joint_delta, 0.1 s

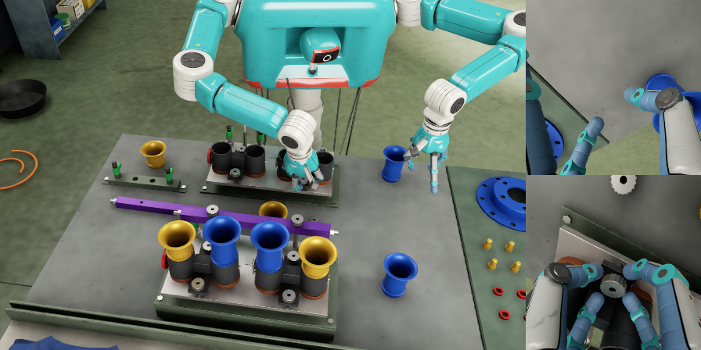R joints 82 29 -78 74 -76 82 -2, 464 -57 87, -26 15 -95, -49 -87 -1, 32, tips 0 -23 122, 22 0 123, 0 23 123, -23 0 122. L joints 82 62 -84 106 -87 77 -30, 450 251 110, -1 0 -100, 0 -100 0, 34, tips 0 24 123, 96 0 109, 0 -23 123, -96 0 109. Torso joints 433. Base. Camera 1316 -193 916, -72 3 -69, 3 100 0

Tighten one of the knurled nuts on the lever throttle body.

R508479498471501531403503t500499500i502500500m500501500r498500501 L500501500500500500499501t500500500i500500500m500500500r501500501 B500500500
